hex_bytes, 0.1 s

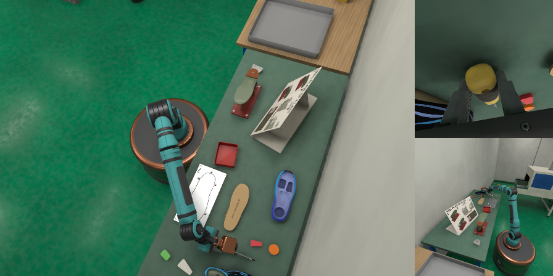R -82 1565 164, 51 83 -21, 38 0 92, 33. Base. Camera 1588, -8 90 43, 100 9 0

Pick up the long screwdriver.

7927D17527D08FA7A5BE1800800800
